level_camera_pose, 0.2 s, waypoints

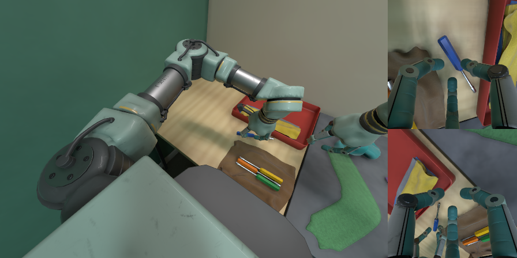R 438 376 254, 5 95 30, -49 29 -82, 31, tips 0 -24 147, 20 11 147, -20 12 147. L 242 437 337, 6 96 29, 20 -29 94, 32, tips 0 24 147, 21 -12 147, -21 -12 147. Base. Camera 481, 0 77 64, 100 0 0
R610594313505595530451529418031t500500500i500500500m500500500 L561609334506596529520471594032t500500500i500500500m500500500 B500500500

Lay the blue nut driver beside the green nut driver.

R610594313504595530451528418031i501500500 L561610334506596529520471594032
